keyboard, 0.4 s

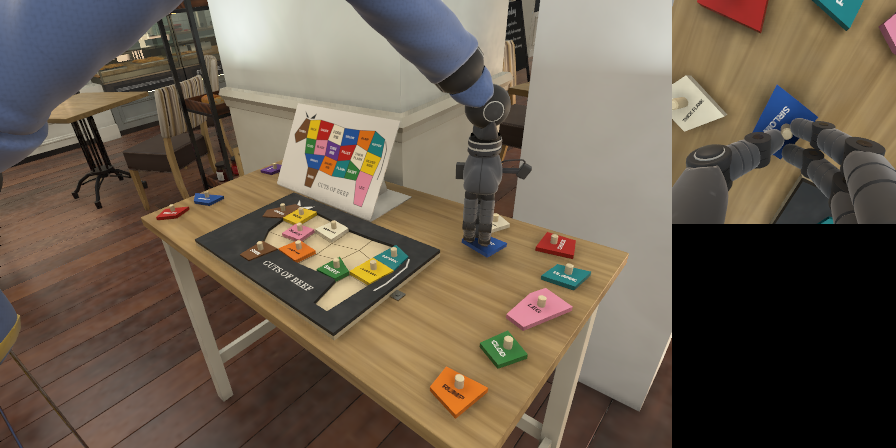R 252 476 749, 1 100 0, -37 0 -93, 2, tips 0 -12 176, 15 16 179, -15 9 177. Base. Camera 529, -5 49 87, 100 10 0

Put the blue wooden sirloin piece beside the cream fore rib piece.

> r15 x1
